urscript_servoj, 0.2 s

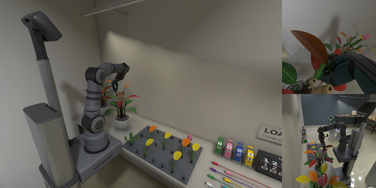R joints -2 6 13 91 36 75 -82, 409 201 380, 0 1 -100, -1 100 1, 4, tips 13 30 105, 20 45 106, 5 47 105. Torso joints 581. Base. Camera -283 -624 715, 74 59 -34, 62 -78 -2
servoj([-0.0423, 0.1110, 0.2270, 1.5884, 0.6261, 1.3101, -1.4347])
rq_move(243)
set_thumb([0.013, 0.030, 0.105])
set_index([0.020, 0.045, 0.106])
set_middle([0.005, 0.047, 0.105])
set_torso([0.581])
set_base([0.000, 0.000, 0.0000])

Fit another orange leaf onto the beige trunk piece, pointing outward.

servoj([-0.0441, 0.0776, 0.2232, 1.6407, 0.6291, 1.2483, -1.3842])
rq_move(255)
set_thumb([0.015, 0.035, 0.103])
set_index([0.019, 0.040, 0.104])
set_middle([0.005, 0.046, 0.105])
set_base([0.000, 0.000, -0.0001])
